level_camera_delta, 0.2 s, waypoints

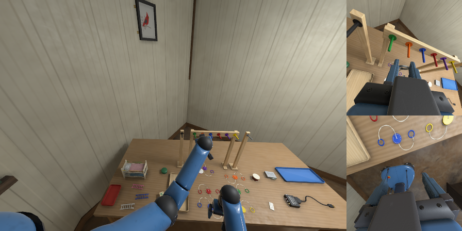R 246 772 266, 0 100 0, 98 0 -20, 94. L 203 540 601, 22 60 77, 96 -29 -4, 29. Camera 1753, 0 50 87, 100 0 0

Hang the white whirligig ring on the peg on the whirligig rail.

R500500499 L540499501500500500471
